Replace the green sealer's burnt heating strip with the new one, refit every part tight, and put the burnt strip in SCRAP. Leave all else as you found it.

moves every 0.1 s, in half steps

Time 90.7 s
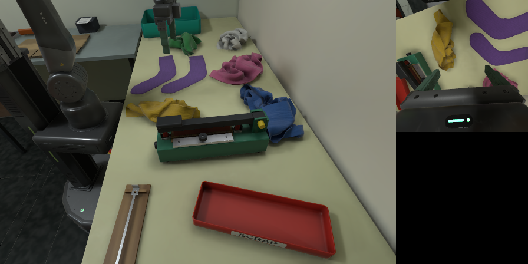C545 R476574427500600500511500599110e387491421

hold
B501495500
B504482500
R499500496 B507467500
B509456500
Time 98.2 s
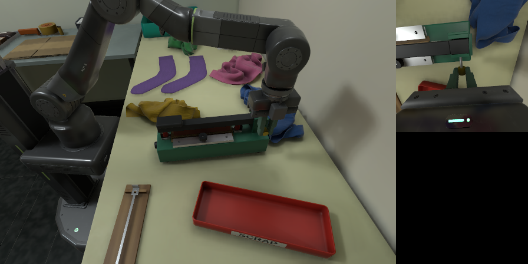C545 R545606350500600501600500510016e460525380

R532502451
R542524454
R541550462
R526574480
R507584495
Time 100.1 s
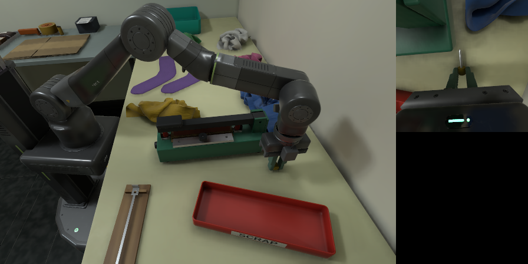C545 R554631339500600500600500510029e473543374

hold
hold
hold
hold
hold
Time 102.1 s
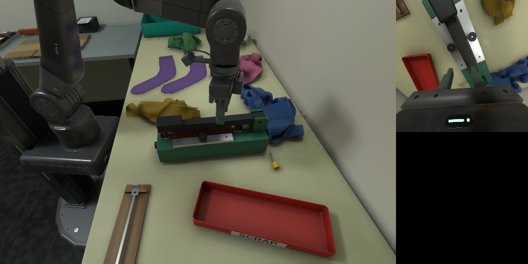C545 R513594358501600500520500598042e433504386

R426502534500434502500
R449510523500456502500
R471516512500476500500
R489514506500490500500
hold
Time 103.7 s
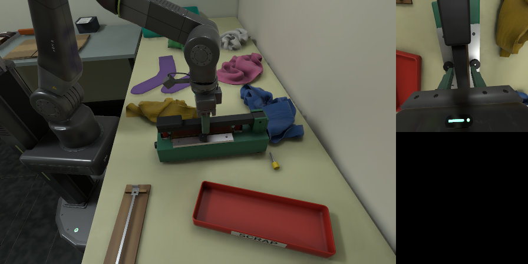C545 R503608362500600500491500600042e428501388

hold
R498498500500500500460
R498498500500500500460
R498498500500500500460
R498498500500500500460
hold
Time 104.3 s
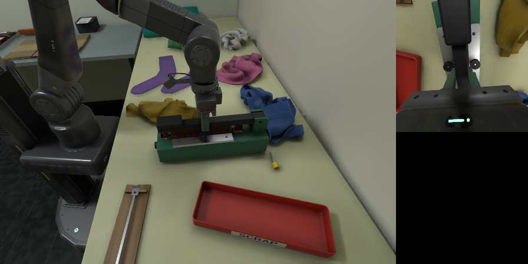C545 R503608362500600500491500600026e428502388

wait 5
R498482500
R498460500
R497432504
R496418515
R493442551
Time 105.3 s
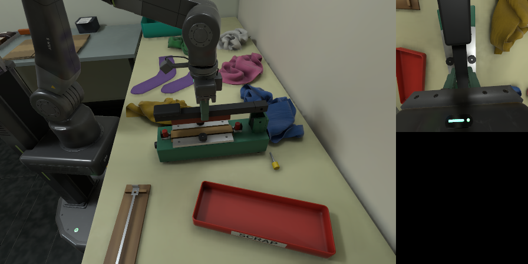C545 R503598363500600500491500600026e422499389

R489480588
R486504607
R486510611
R486512609
R486512609
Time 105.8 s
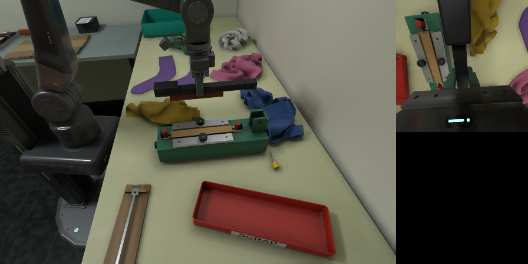C545 R500595390500600500491500600026e417497397

R484512609
R484514609
R486514609
R486518607
R487534599
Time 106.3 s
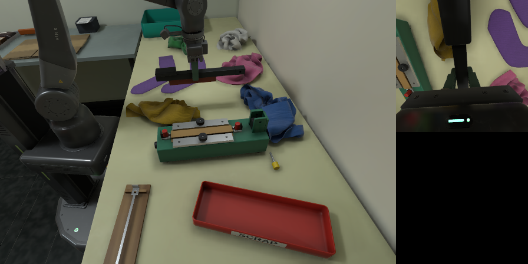C545 R496600420500600500491500600026e416497406

R489554586
R492576562
R495590535
R496584513
R498564502
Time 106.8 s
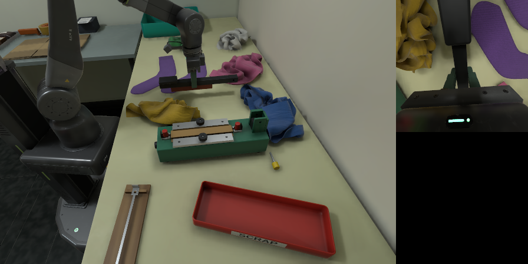C545 R494620435500600500491500600026e425503416

R498540498
R498522498
R497510496
hold
hold
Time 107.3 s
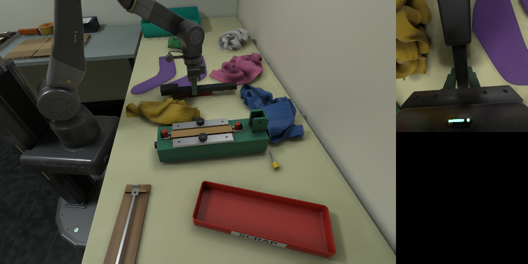C545 R494627435500600500491500600026e429505418

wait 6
R500498498500500500517
hold
R498498498
hold
hold
hold
hold
hold
R498484498
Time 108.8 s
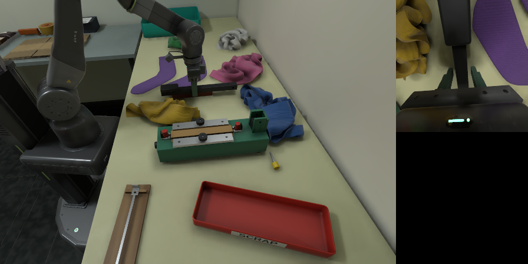C545 R494627434500600500491500600043e429505418

R498466498
R500440498
R499422496500502500496
R500414482500512500500
R501420462500526500500
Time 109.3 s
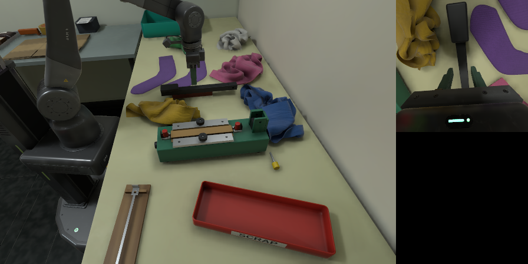C545 R494610433500600500495500600043e420500413

R503444433500544500500
R507470412500560500500
R507488400500568500500
R509496398498570500500
R507498396498570500500
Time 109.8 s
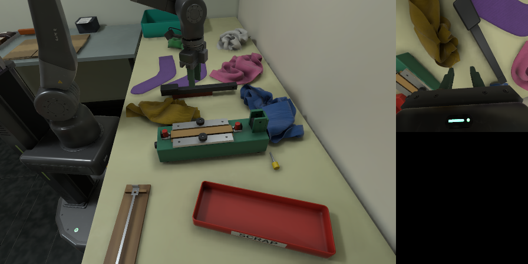C545 R496602413500600501542499591039e417497403

R507500396500572500500
R507498396500572500500
R509498398498570500500
R507498398498570500500
R507498398498570500500
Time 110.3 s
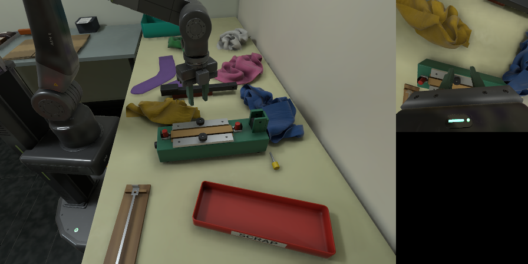C545 R499602382500600501592500539039e420498395

R507498398498570500500
R507498400498570498500
R506500408498564498500
R504504423500554500500
R503514449500534500500
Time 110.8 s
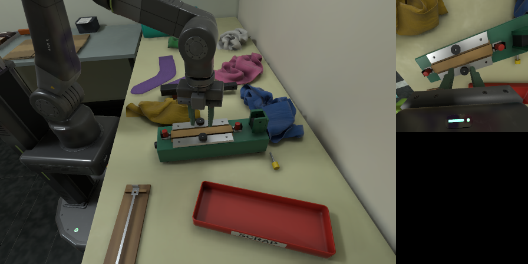C545 R501602356500600501598500478039e425500386

R501520476498518500500
R499512492
R498504498
hold
hold
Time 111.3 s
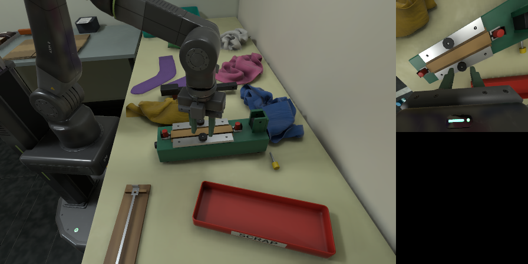C545 R501605353500600500596500470039e427501384

hold
hold
R498498502
hold
R498498502
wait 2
R498512500
R498526500
R498530500
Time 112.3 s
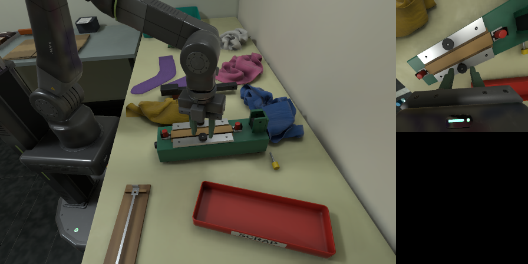C545 R502608353499600500596501471039e429502384

R498524500
R498514502
R498504502
hold
R498498500500500498462
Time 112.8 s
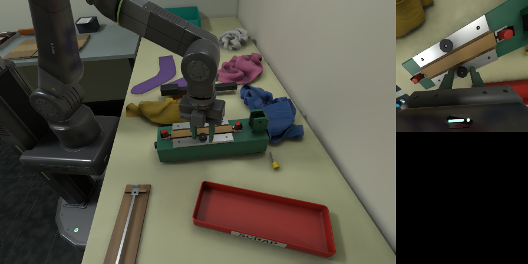C545 R501612353500600500596500471039e430503384

hold
hold
hold
hold
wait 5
R498498500500454500500
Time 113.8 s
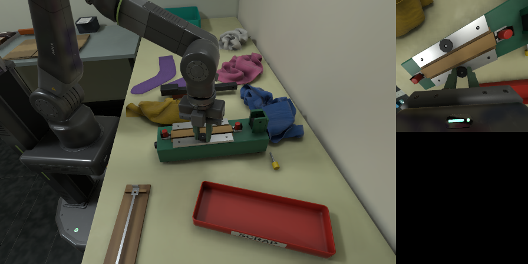C545 R502612353500600500596500471023e430503384

R498498500500408500500
R498498500500390500500
R498498500500388500500
R498498500500388500500
R498498500500390500500
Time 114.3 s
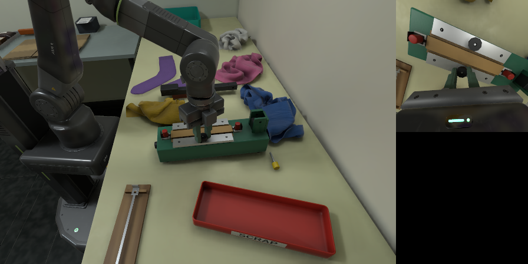C545 R502612353500600500578500562023e430503384

R498498500500390500500
R498498500500388500500
R498498500500388500500
R498498500500388500500
R498498500500388500500
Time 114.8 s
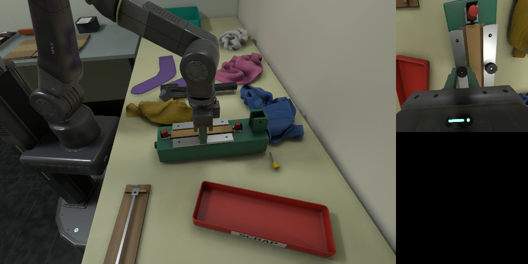C545 R501612353500600500486500599023e430503384

R498498500500388500500
R498498500500388500500
R498498500500390500500
R498498500500390500500
R498498500500388500500
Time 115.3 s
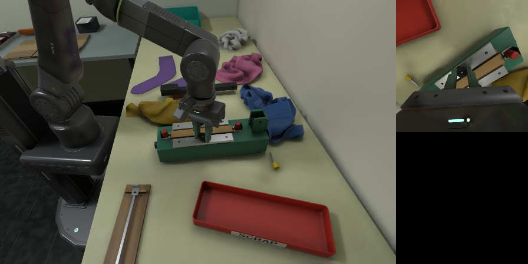C545 R502612353500600500407500537023e430503384

R498498500500388500500
R498498500500388500500
R498498500500388500500
R498498500500388500500
R498498500500390500500
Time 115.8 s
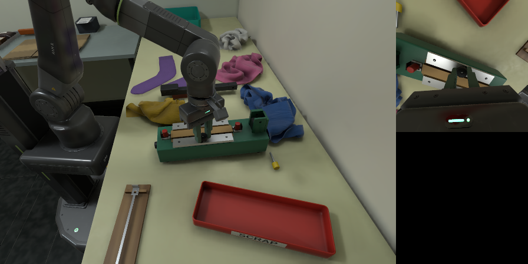C545 R502612353500600500422500438023e430503384

R498498500500398500500
R498498500500434500500
hold
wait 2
R498498500500500500511
hold
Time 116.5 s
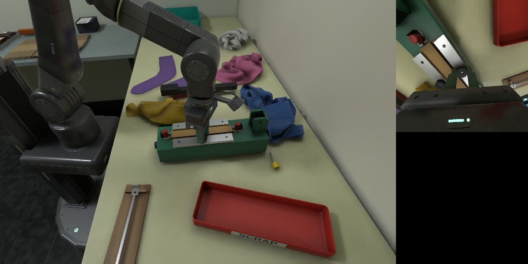C545 R502612353500600500461500408023e430503384

hold
hold
hold
hold
R498500500500526500500
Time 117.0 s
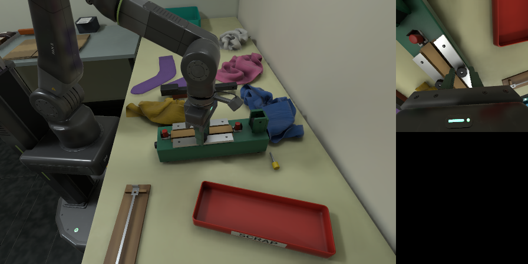C545 R502612353500600500458500409034e430503384

R496500501500570500500
R496498501500600500500
R498498502500610500500
R498498502500612500500
R498498500500614500500
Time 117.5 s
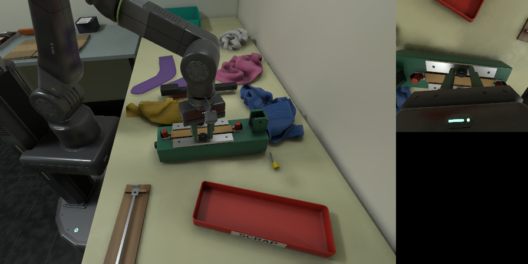C545 R501612353500600500402500481034e430503384

R498498500498614500500
R498498500498612500500
R498498502500612500500
R498498500500612500500
R498500500500612500500
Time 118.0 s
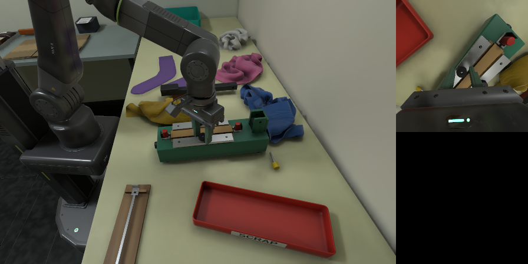C545 R501612353500600500435500576034e430503384

R498500500500612500500
R498498500500612500500
R498498500500612500500
R498498500500612500500
R498498500500614500500
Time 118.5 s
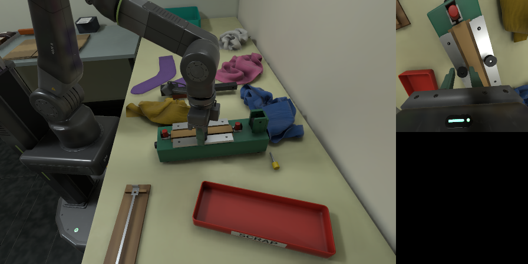C545 R501612353500600500534500594034e430503384

R498498502498614500500
R498498502498612500500
R498498500500612500500
R498498500500612498500
R498500500500612498500
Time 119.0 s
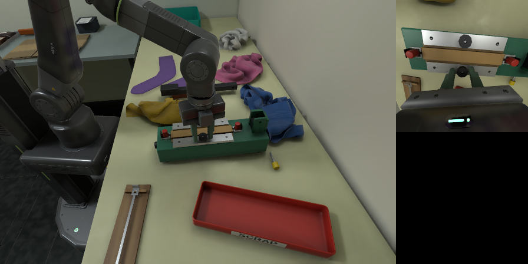C545 R501612353500600500599500516034e430503384

R498500500500612500500
R498498500500612500500
R498498500500612500500
R498498500500612500500
R498498500500612500500
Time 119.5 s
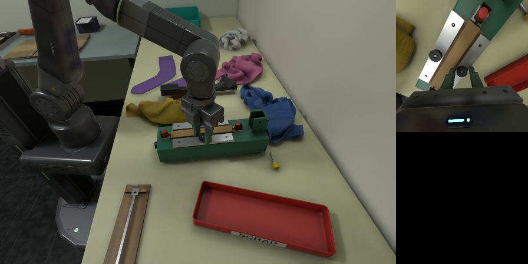C545 R501612353500600500570500429034e430503384

R498498502500588500466
R498498502500542498500
hold
R498498500500500500500
hold
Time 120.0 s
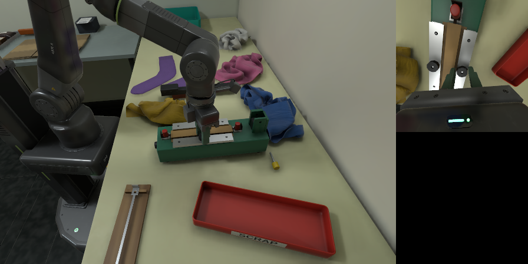C545 R501612353500600500537500407024e430503384

hold
hold
hold
R498500500500476500500
R498500500500430500500
R498500500500398500500
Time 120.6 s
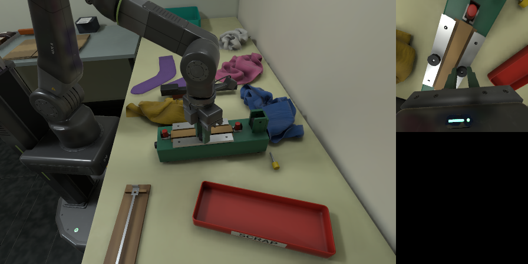C545 R501612353500600500566500425023e430503384

R498500500500390500500
R498500500500388500500
R498500502500388500500
R498500502500388500500
R498500502500388500500
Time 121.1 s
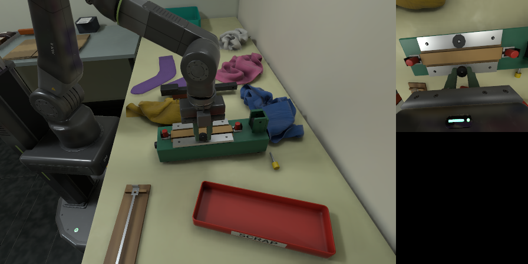C545 R502612353500600500598500520023e430503384

R498500500500386500500
R496500501500386500500
R496500501500388500500
R496500501500388500500
R496500501500388500500
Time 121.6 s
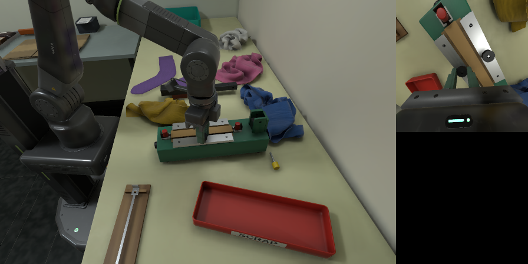C545 R502612353500600500530500595023e430503384

R496500501500388500500
R496500501500388500500
R496500501500388500500
R496500501500386500500
R496500501500386500500
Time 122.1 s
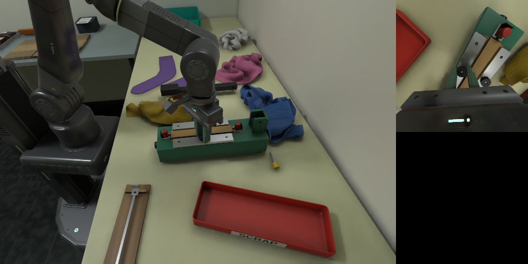C545 R502611353500600500431500573023e430503384

R496500501500388500500
R496500501500388500500
R496500501500388500500
R498500500500388500500
R498500498500388500500
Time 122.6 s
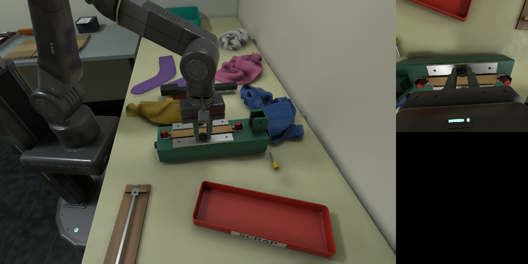C545 R502611353500600500403500477023e430503384

R498500498500388500500
R498500500500388500500
R498500500500388500500
R498500500500412500500
R498500500500456500500
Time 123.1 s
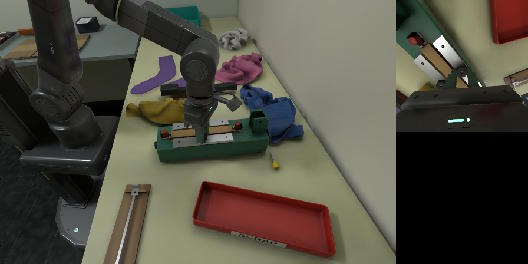C545 R501611353500600500459500409023e430503384

hold
hold
R498500500500500500511
hold
hold
hold
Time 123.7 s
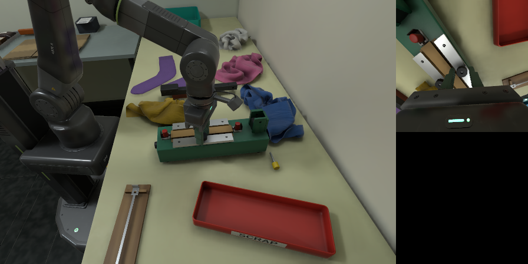C545 R501612353500600500461500408034e430503384

R498498500500508500500
R498498500500548500500
R498498500500590500500
R498498500500608500500
R498498500498612500500
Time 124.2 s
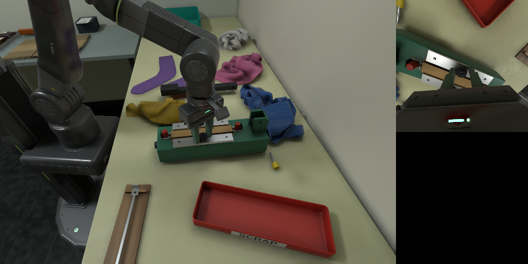C545 R501611353500600500413500451034e430503384

R498498500498612500500
R498498502500612500500
R498498500500612500500
R498498500500612500500
R498500500500612500500
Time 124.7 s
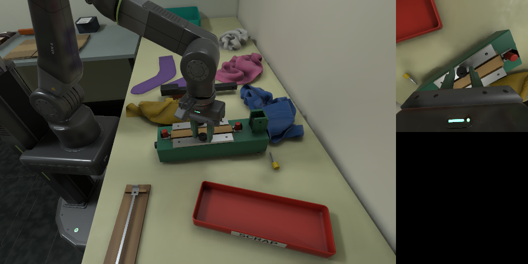C545 R501611353500600500415500552034e430503384

R498500500500614500500
R498498500500614500500
R498498502500612500500
R498498502500612500500
R498498500500612500500
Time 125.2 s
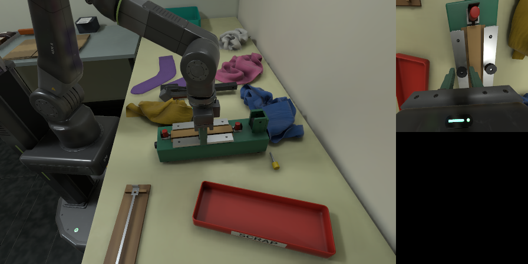C545 R501611353500600500504500600034e430503384

R498498500500612500500
R498498500500612500500
R498500500500612500500
R498500500500612500500
R498498500500612500500
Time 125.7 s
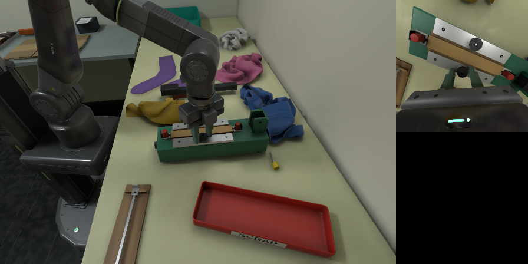C545 R501612353500600500589500546034e430503384

R498498500500612500500
R498498500498612500500
R498498502498614500500
R498498502500614500500
R498498500500612498500
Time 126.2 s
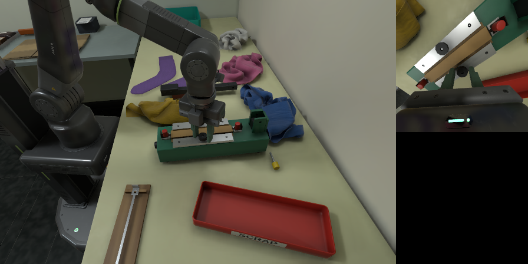C545 R501611353500600500583500445034e430503384

R498500500500612498500
R498500500500604500466
R498498500500566500500
hold
hold
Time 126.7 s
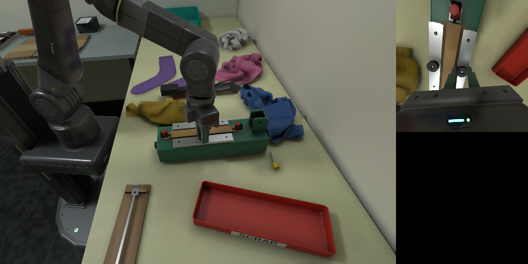C545 R501612353500600500537500407023e430503384

R498498500500500500500
hold
R498498500500492500500
R498498500500452500500
R498498500500410500500
R498498502500392500500
R498498502500388500500
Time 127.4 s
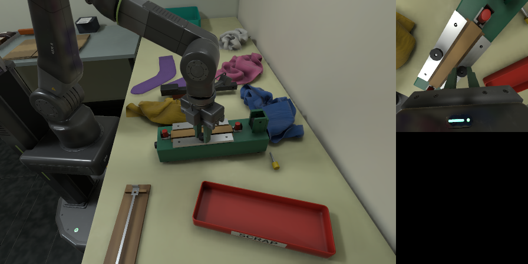C545 R501611353500600500580500440023e430503384

R498498502500388500500
R498498502500388500500
R498498502500388500500
R498498502500388500500
R496498503500388500500
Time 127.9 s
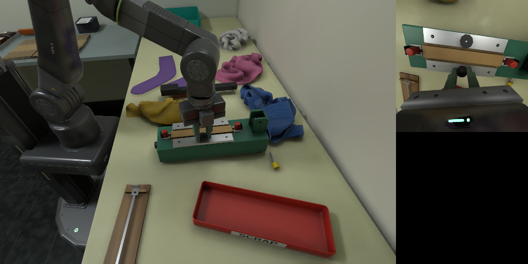C545 R502611353500600500592500540023e430503384

R496498503500388500500
R496498503500388500500
R496498501500388500500
R496498501500386500500
R496498501500386500500
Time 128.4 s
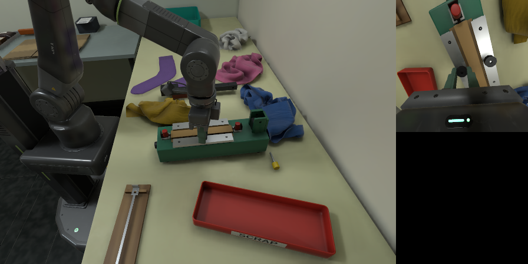C545 R502611353500600500510500600023e430503384

R496498501500388500500
R496498501500388500500
R496498501500388500500
R496498501500388500500
R496498501500388500500
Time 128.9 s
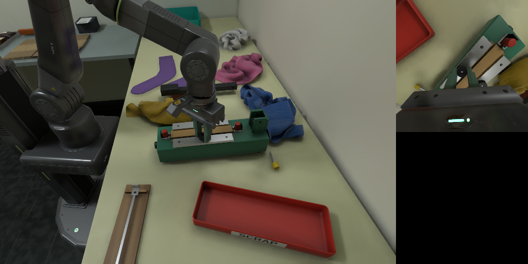C545 R502611353500600500418500558023e430503384

R496498501500388500500
R496498499500388500500
R498498498500388500500
R498498498500388500500
R498498498500388500500
